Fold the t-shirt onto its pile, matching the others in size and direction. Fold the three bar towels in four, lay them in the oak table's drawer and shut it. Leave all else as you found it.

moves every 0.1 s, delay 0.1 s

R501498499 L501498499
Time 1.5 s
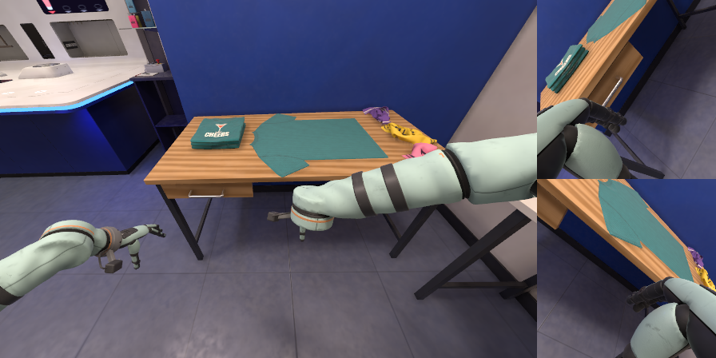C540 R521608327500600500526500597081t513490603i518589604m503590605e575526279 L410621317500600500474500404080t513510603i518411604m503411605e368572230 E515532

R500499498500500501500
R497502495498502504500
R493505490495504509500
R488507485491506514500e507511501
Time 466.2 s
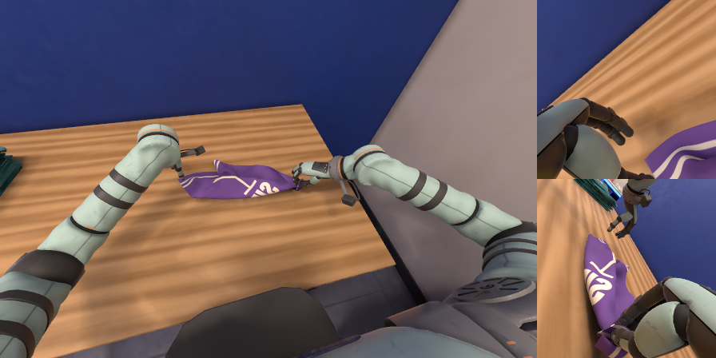C553 R527611327477597512413474543000t513537602i516547604m503547604e618580272 L435616339503600496562495421045t512489605i518432605m503431605e409592262 E485545

hold
hold
L499498499
hold
hold
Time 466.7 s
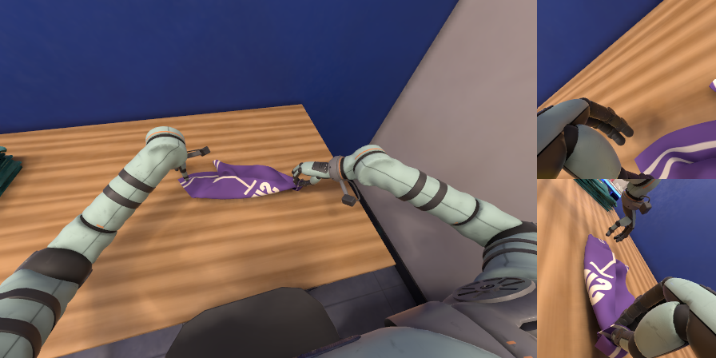C553 R527611327477597512413474543000t513537602i516547604m503547604e618580272 L436617339503600496562495422045t512489605i518432605m503431605e409592262 E485545

hold
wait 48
L500505500
L501512501
L501514501
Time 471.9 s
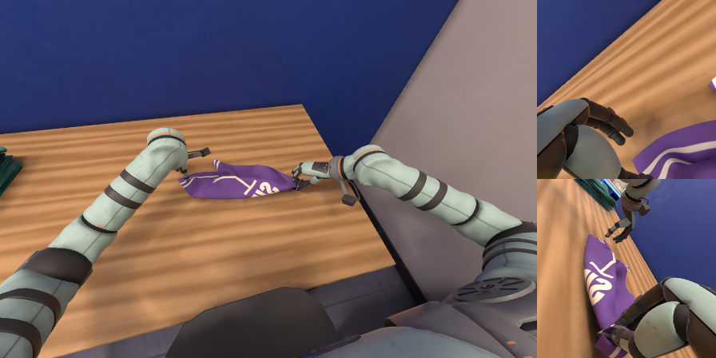C553 R527611327477597512413474543000t513537602i516547604m503547604e618580272 L436620340503600496562495422045t512489605i518432605m503431605e410592262 E485545

L500513500
L500509499
L500504499t500498500i500502500m500502500
L500500498t501494500i500503500
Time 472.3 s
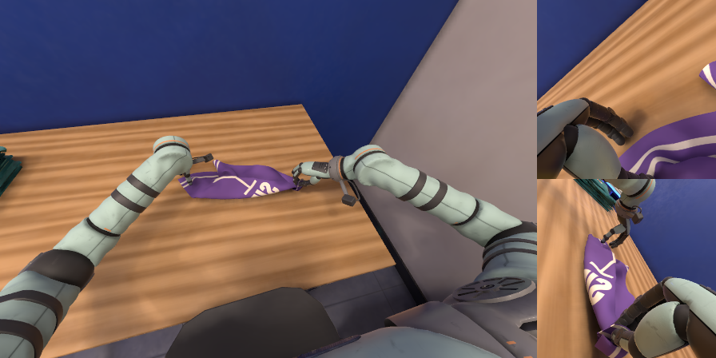C553 R527611327477597512413474543000t513537602i516547604m503547604e618580272 L436624340503600496562495422045t512489605i518432605m503432605e410593261 E485545

Lt501488498i500507499m500504499
L501499498t501482497i500511499m500506499
L501499497t501483496i500512498m500507499
Lt501485496i499511498m500507499
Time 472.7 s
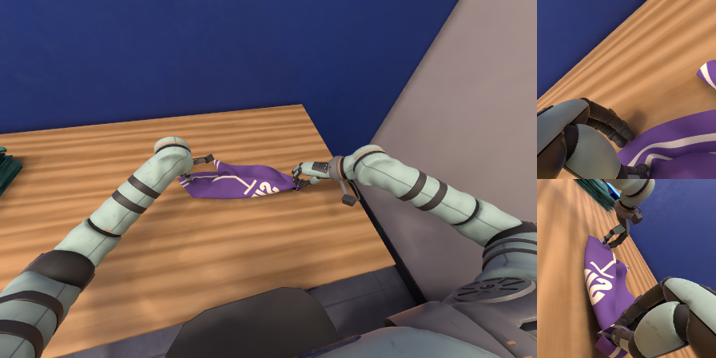C553 R527611327477597512413474543000t513537602i516547604m503547604e618580272 L437624340503600496562495422021t513474602i518442604m503437604e410594261 E485545

L500498498t501487497i499510498m500508499
L501498497i500508498m500507499
L501498497t500494499i500506499m500506499
Lm500504500
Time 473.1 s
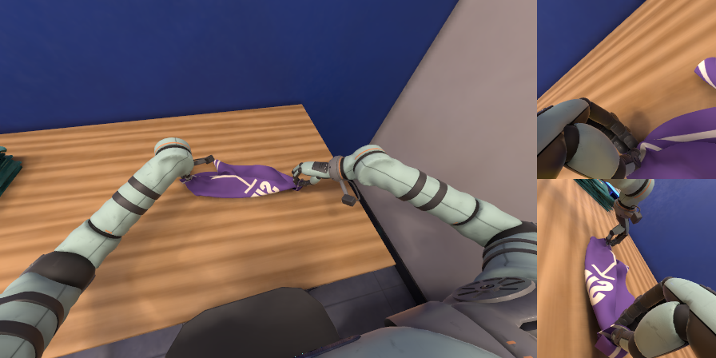C553 R527611327477597512413474543000t513537602i516547604m503547604e618580272 L437624339503600496562495422002t514463600i517450603m503446603e410594260 E485545

L501498498t500496499i500505499m500504500
L501498497
Lt500495499i500506499m500504500
L500499497t501492497i500508498m501504499
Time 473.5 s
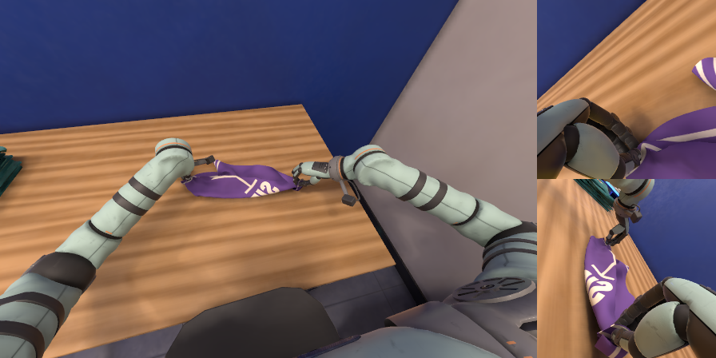C553 R527611327477597512413474543000t513537602i516547604m503547604e618580272 L438624339503600496562495422000t514463601i518451603m503449604e411594260 E485545

L501499497t501491497i499509497m501504499
L501499497t501490496i499510497m500504499
L501499496t501490496i499510496
L501498497t501490496i500511496m500503500
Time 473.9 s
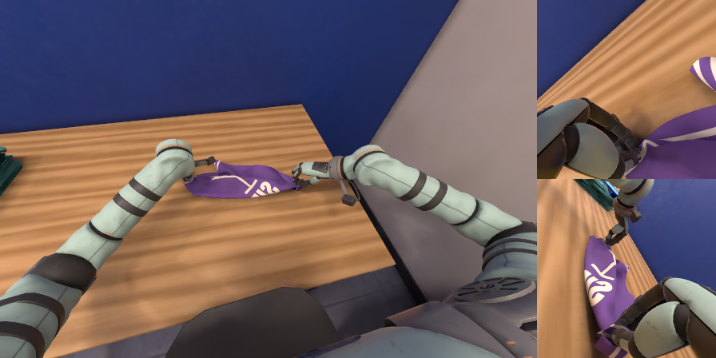C553 R527611327477597512413474543000t513537602i516547604m503547604e618580272 L438624338503600496562495422000t513459600i517454604m504453603e411595260 E485545

Lt501492497m500503500
Li500509496
Lt502492496i499510496m500503499
Lt502491496
hold
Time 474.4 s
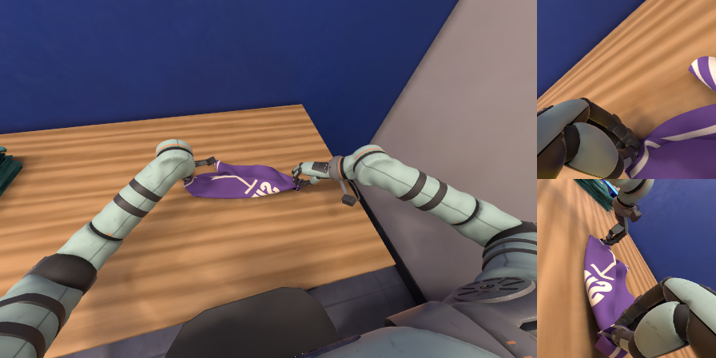C553 R527611327477597512413474543000t513537602i516547604m503547604e618580272 L439624338503600496562495422000t512458600i518454604m503455603e411595260 E485545

Li499510496
Li499511496m500503499
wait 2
L499499498t503490496
hold
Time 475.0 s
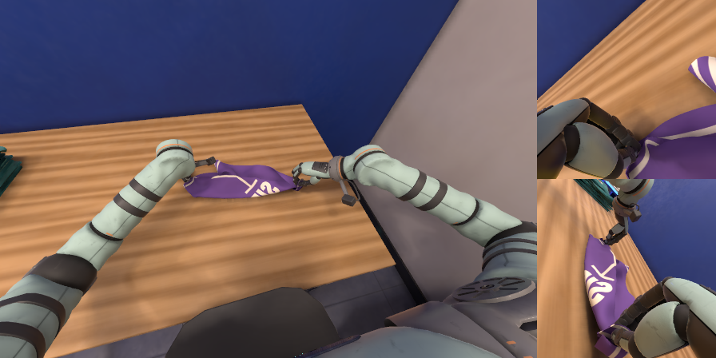C553 R527611327477597512413474543000t513537602i516547604m503547604e618580272 L438624337503600496562495422000t512458600i517454604m503455603e411595260 E485545

L499499499i500511495m501503499
L499499499
Lt503490495i499512495m500504499
hold
Lm500504498
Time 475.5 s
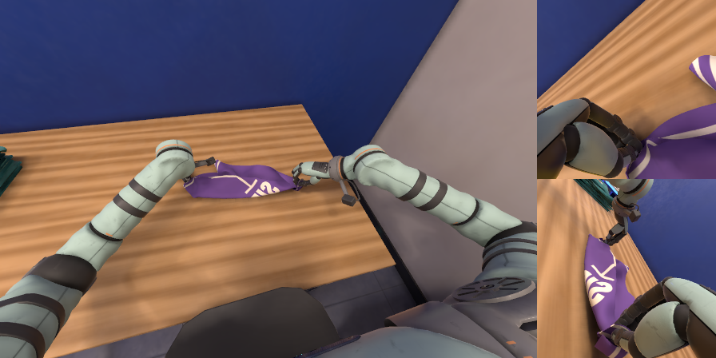C553 R527611327477597512413474543000t513537602i516547604m503547604e618580272 L438624337503600496562495422000t512458601i518455605m503456604e411595260 E485545

Lt503489495
Li499512495
Lt501508504i500500501m500499502
Lt501505504i500503501m500502502
Lt501504503i500504500
Lt500499501i500507499m500505500
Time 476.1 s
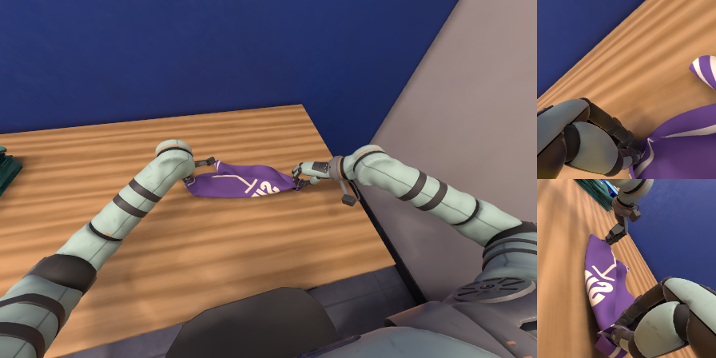C553 R527611327477597512413474543000t513537602i516547604m503547604e618580272 L438624337503600496562495422000t512462604i518455606m503456606e411595260 E485545

Lt500497500
Lt501492497i499509497m500504498
Lt502483493i498514494m501506496
Lt503478489i498517492m501508495
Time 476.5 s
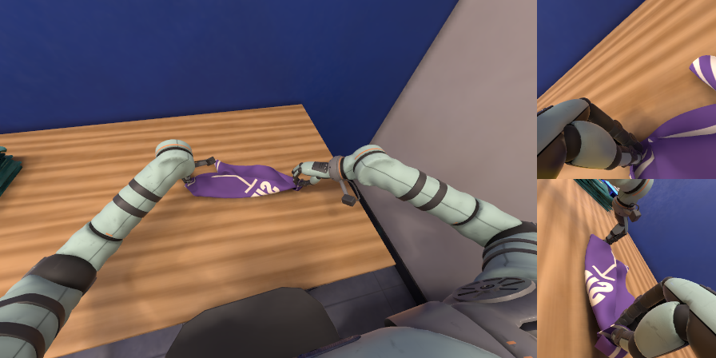C553 R527611327477597512413474543000t513537602i516547604m503547604e618580272 L438624337503600496562495422000t512461604i518457606m503459605e411595260 E485545

L499495496501501500500t504479490
L498487489501504500500
L497481483502508501500t504481491e485498491
L496479480503510502500e481497489
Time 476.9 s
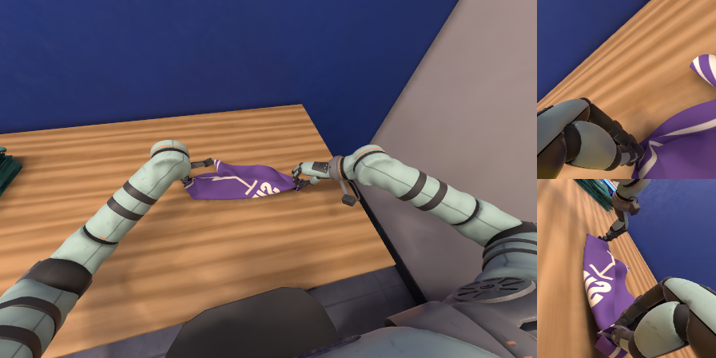C553 R527611327477597512413474543000t513537602i516547604m503547604e618580272 L438619334502600498557497418000t511459603i517459605m504460605e407595257 E485545

L495481478502512501500
L495486477502513501500
L495491477502513501500
L494494477502514501500
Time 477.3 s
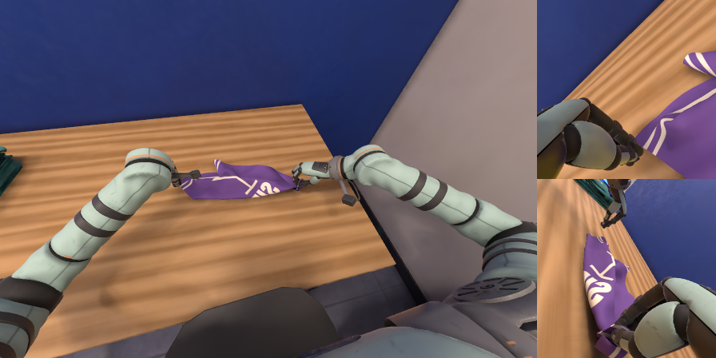C553 R527611327477597512413474543000t513537602i516547604m503547604e618580272 L436614324499600502540502409000t511459604i517459605m504460605e398595249 E485545

L494495478502514500500t503495498i500505498m500502499
L494495479501513500500
L495496482501512501500t502495498m500501499
L496498486501510501500t501499499i499504499m499500500
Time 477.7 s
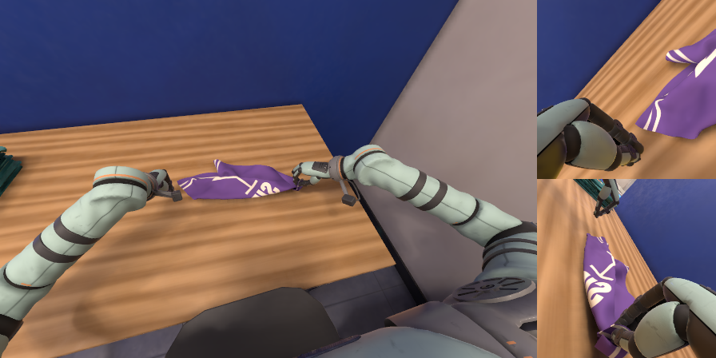C553 R527611327477597512413474543000t513537602i516547604m503547604e618580272 L434612316499600505521505402000t512460604i519457606m504460605e390593240 E485545

L497499490500507500500t500502500i500502500m499499501
L498499494m499499501
Lt500502500i500502500
Lt500502500m499498501
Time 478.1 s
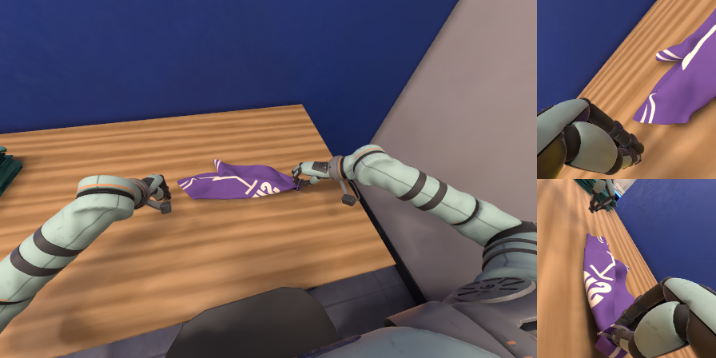C553 R527611327477597512413474543000t513537602i516547604m503547604e618580272 L433612313499600505515505401000t512462604i519457606m503459605e387592236 E485545

L500498500
Lt500499499i499502499m500499500
Li499503499
Lm500501499
hold
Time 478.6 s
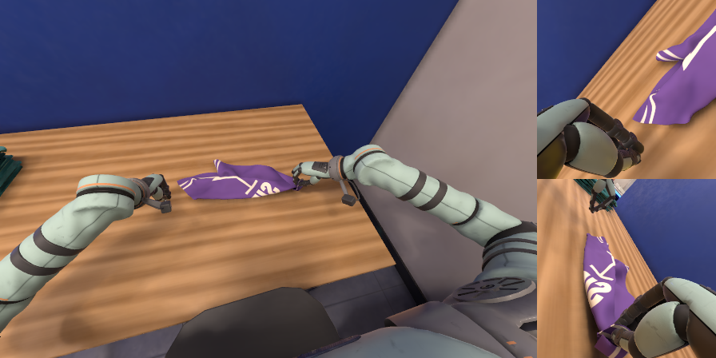C553 R527611327477597512413474543000t513537602i516547604m503547604e618580272 L433612313499600505515505401000t511462603i519457606m502458605e387592237 E485545

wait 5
Lm501501500
hold
Lt500499499
Li500502499
hold
hold
Li500501500
hold
hold
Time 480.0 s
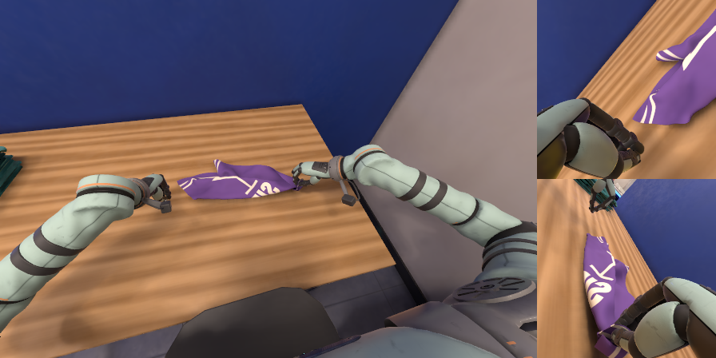C553 R527611327477597512413474543000t513537602i516547604m503547604e618580272 L433612313499600505515505401000t512462602i519457606m503459606e387592237 E485545

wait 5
Li499502499
hold
hold
hold
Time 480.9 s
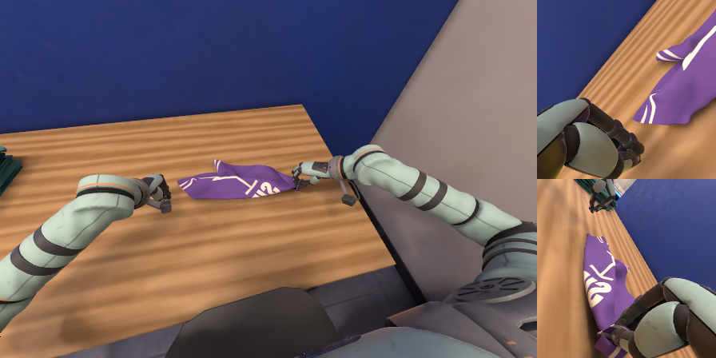C553 R527611327477597512413474543000t513537602i516547604m503547604e618580272 L433612313499600505515505401000t511462602i519458605m503459606e387592237 E485545

L500499502500497500500i500502500
L500499506500495500500t500501500i501500500m500499499
L500498509500494500500t499508501i500494501m499493500
L501498510499492499500i501495500m500494500
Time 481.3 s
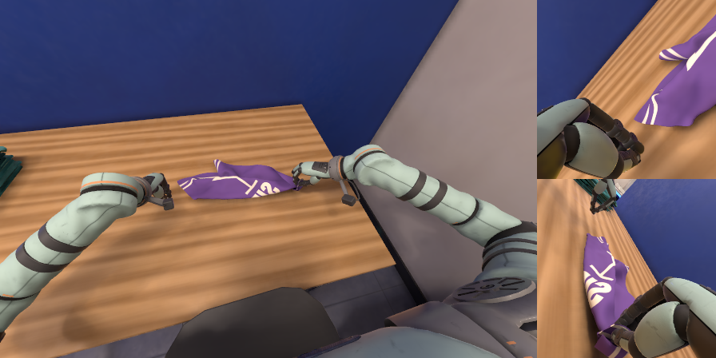C553 R527611327477597512413474543000t513537602i516547604m503547604e618580273 L433612315499600504520505402000t512463602i520457606m503458605e389593239 E485545

L501498512499491499500t499513501i500490501m499490501
L501499513499491500500t500505501i499495500m501496500
L502499515499490500500t501508501i499492500m501493500
L502498516499490500500t501502501i499497500m501497500
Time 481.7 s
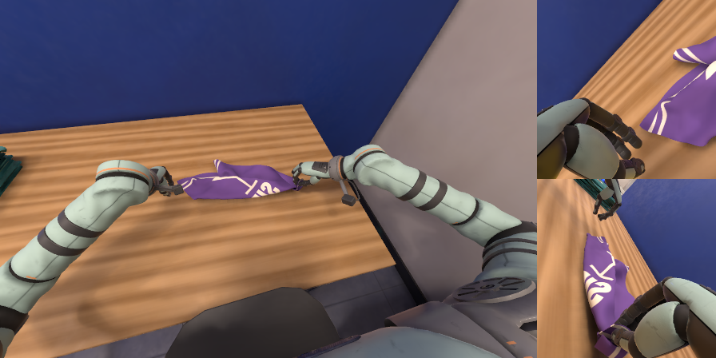C553 R527611327477597512413474543000t513537602i516547604m503547604e618580272 L433612321499600502533502406011t511473604i519449606m503450605e394593247 E485545

L502498516499490500500t501507500i499493500m500492500
L502499516499490499500t501502500i499498500m500498500
L502501516500490499500t501506500i499494499m500493500
L503504516500490500500t501510500i499490499m500490500
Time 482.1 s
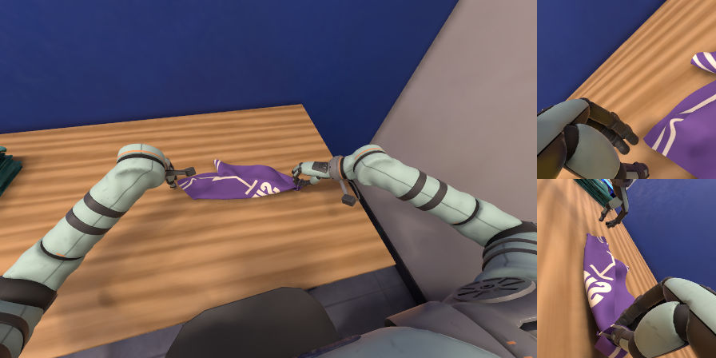C553 R527611327477597512413474543000t513537602i516547604m503547604e618580272 L434612329500600500548500412022t512478604i518443606m503444605e401593254 E485545

L504507515500491501500t501510500i500490499m500489500
L505510514501492500500t500501500i500499500m500499500
L505510512501493500500t500502500i500498500m500498500
L503509510501494500500t500505500i500495500m500496500
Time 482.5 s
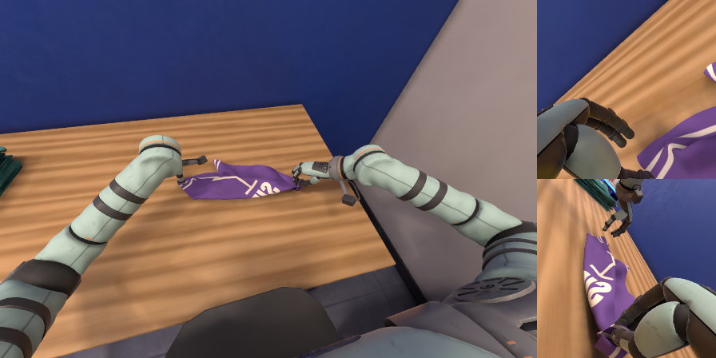C553 R527611327477597512413474543000t513537602i516547604m503547604e618580272 L436617336500600500559500419037t513485604i518436605m503436606e408594259 E485545

L502504505i500494500
hold
L500499499500500500500
hold
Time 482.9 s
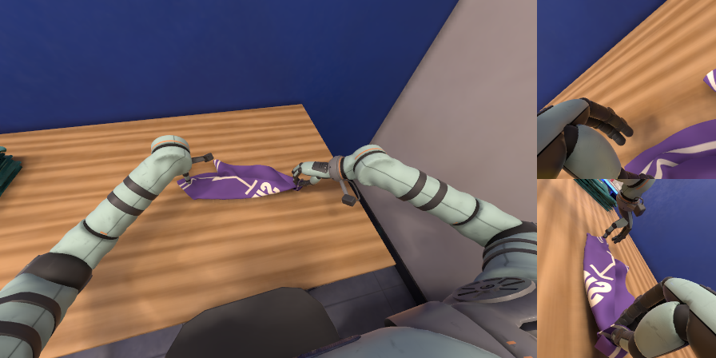C553 R527611327477597512413474543000t513537602i516547604m503547604e618580272 L437619338500600500562500422047t513490604i518431605m503431606e409594260 E485545

hold
hold
hold
L499498498
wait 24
L500503497
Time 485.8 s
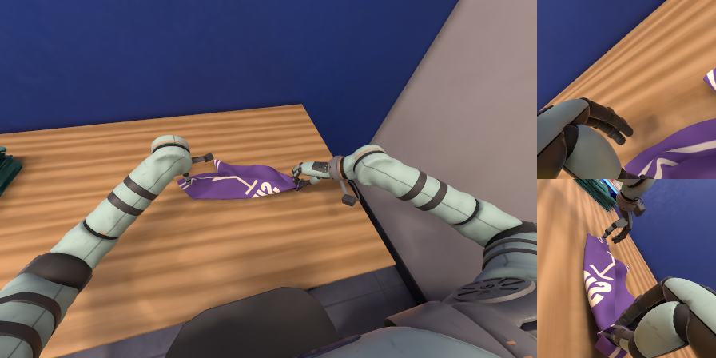C553 R527611327477597512413474543000t513537602i516547604m503547604e618580272 L437619338500600500562500422047t513491604i518431605m503431606e409594260 E485545

L501508495e497501498
L501510495
L500509495
L499506496
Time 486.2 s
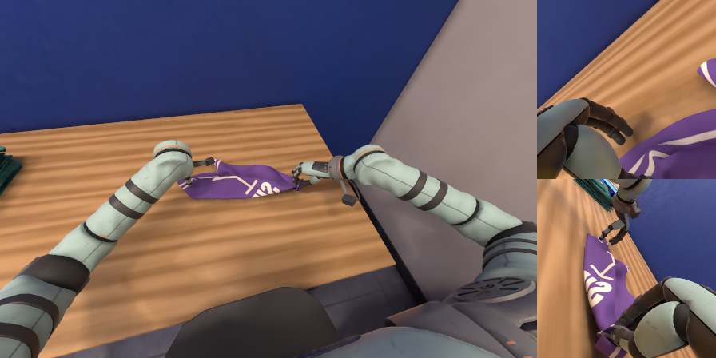C553 R527611327477597512413474543000t513537602i516547604m503547604e618580272 L437623337500600500562500422047t513491604i518431605m503431606e409595259 E485545

L499502498
L500500499
hold
hold
Lt500497500i500502500m500501500
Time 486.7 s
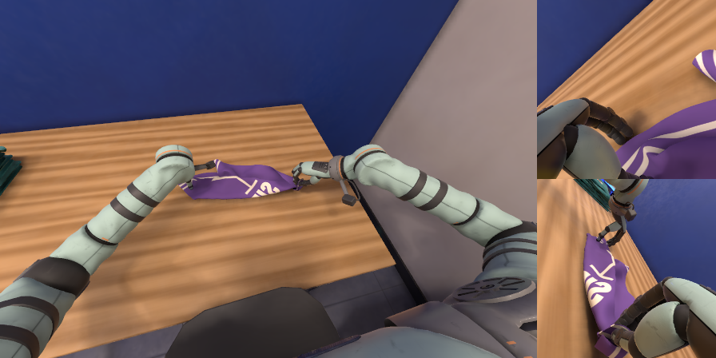C553 R527611327477597512413474543000t513537602i516547604m503547604e618580272 L437624336500600500562500422047t512491604i518431605m503431605e409595258 E485545

Lt501490499i500506499m500503499
Lt501484498i500510499m500505499
Lt502478496i500514498m500508498
L499499499t501481496i500512498m500508499
Lt501490498i500507499m500507499
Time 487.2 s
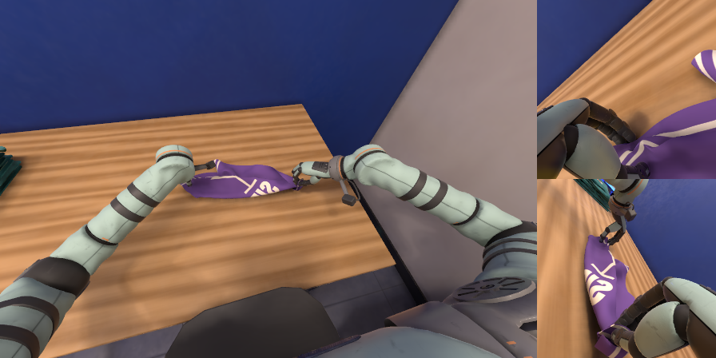C553 R527611327477597512413474543000t513537602i516547604m503547604e618580272 L437624336500600500562500422018t514471601i518444604m503438604e408595258 E485545

Lt500499500m500505500
Lt499504502i500499501m500503501
Lt499505502i500498501m500501501
Lt499507502i500496501m500499501
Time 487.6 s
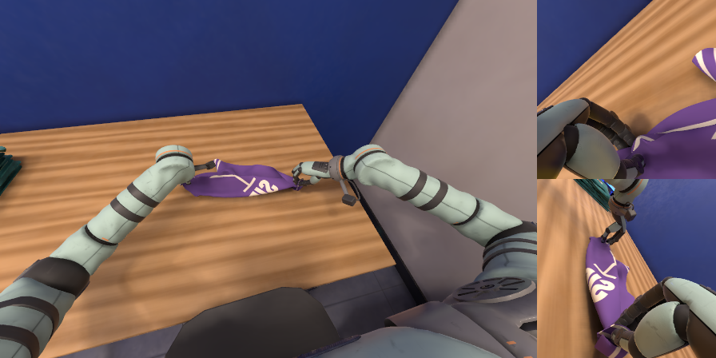C553 R527611327477597512413474543000t513537602i516547604m503547604e618580272 L437624336500600500562500422014t514471602i518446604m503443604e408595258 E485545

Lt499508502i500496501m500499501
Li500497501
Lt500503501i500498501
Lt501493499i500504499m500502499
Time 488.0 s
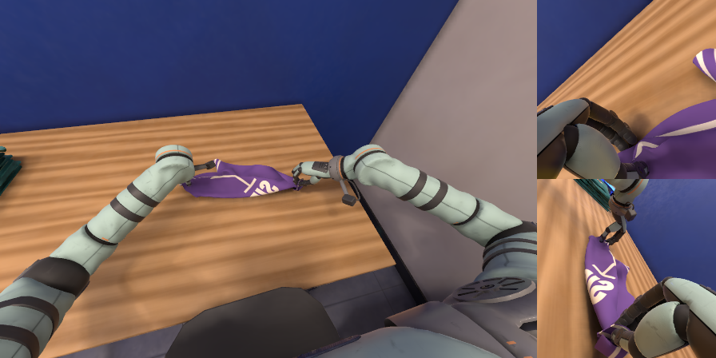C553 R527611327477597512413474543000t513537602i516547604m503547604e618580272 L437624336500600500562500422022t513477604i518442605m503442605e408595258 E485545

Lt501485496i499510497m500505498
Lt502480493i499513496m500507497
Lm500506498
Lt501490496m500504499
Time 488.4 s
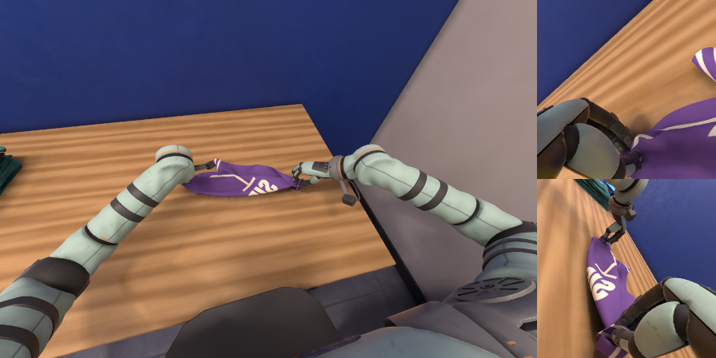C553 R527611327477597512413474543000t513537602i516547604m503547604e618580272 L437624336500600500562500422002t514464600i517451603m503447603e408595258 E485545

Li500506499m500504500
Lt501491497
Li500507498m501505499
Lt501489496i500508497m501505498
Li500509497m501506498
hold
Lt501489495
Lt501488495
hold
hold
Li500510497m500506498
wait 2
Lt500487495i499510496m500506498
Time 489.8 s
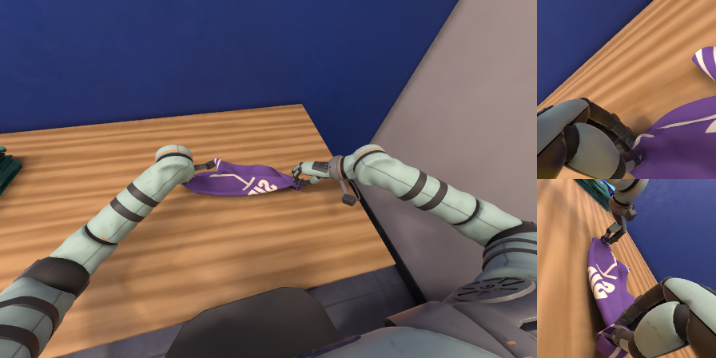C553 R527611327477597512413474543000t513537602i516547604m503547604e618580272 L437624337500600500562500422001t515464602i518451604m504450604e408595258 E485545

hold
Lt500486494
Li499511496
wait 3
Lm500506498
hold
L499493494500502500500
L499484488500506500500
L498478482500509500500t501485494
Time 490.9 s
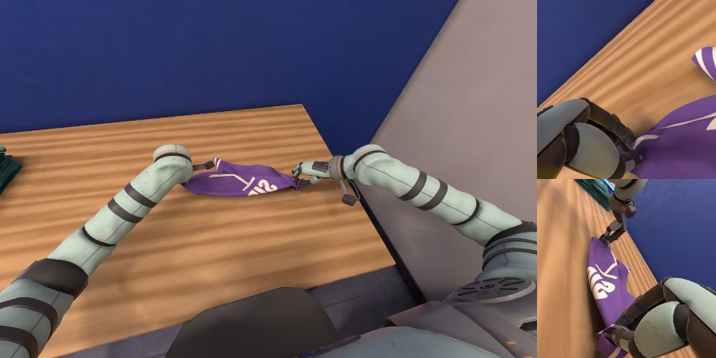C553 R527611327477597512413474543000t513537602i516547604m503547604e618580272 L437621334500600500559500419000t515464602i518451604m503451605e407595257 E485545

L498476479500511500500
L498480477500512500500m500506497
L498487477501513500500i499512495
L497493477501514500500t500485493e478495482
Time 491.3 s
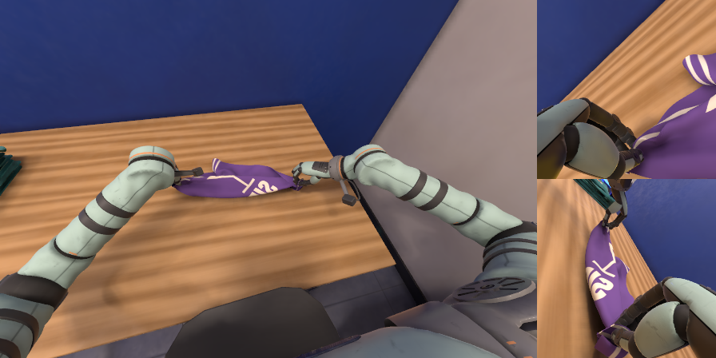C553 R527611327477597512413474543000t513537602i516547604m503547604e618580272 L437613325500600501543501410000t515463603i518451605m503451605e399595251 E485545

L496494478501514501500
L496495479502513501500
L496497481502513500500
L496497484501511500500
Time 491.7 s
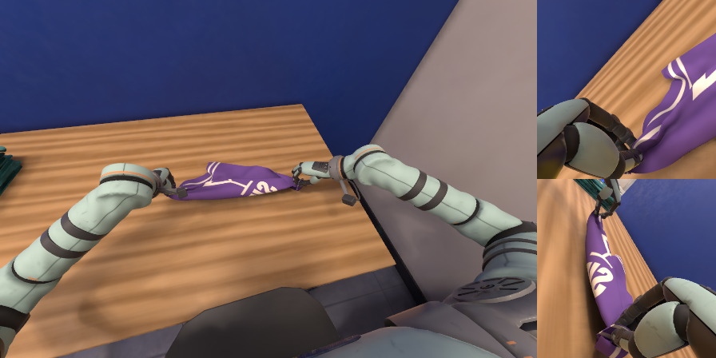C553 R527611327477597512413474543000t513537602i516547604m503547604e618580272 L435612316499600505524505403000t515463603i517451605m503451604e391593242 E485545

L496498487501509500500
L497499492500506500500m501506498
hold
hold
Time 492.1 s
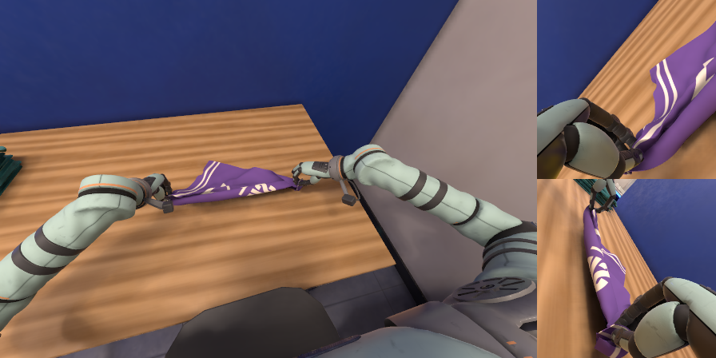C553 R527611327477597512413474543000t513537602i516547604m503547604e618580273 L434611313499600505515505401000t515463603i517451605m503451605e387592237 E485545

hold
hold
hold
R499506499499501498500
R497514500498502496500
